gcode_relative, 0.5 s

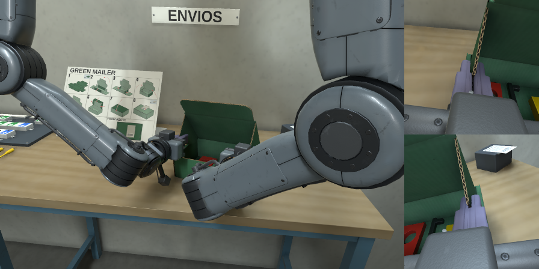R 364 -92 122, 98 16 -11, 16 -99 1, 2. L 329 125 113, 97 20 -12, 20 -98 2, 6. Base. Camera -241 -344 435, 76 53 -38, 58 -81 3

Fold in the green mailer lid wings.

T1 G91 G1 X-36.0 Y-62.2 Z63.5 A-11.8 B3.3 C22.4 S45.8
T2 G91 G1 X0.1 Y-0.1 Z-0.4 A0.0 B0.0 C0.0 S0.4
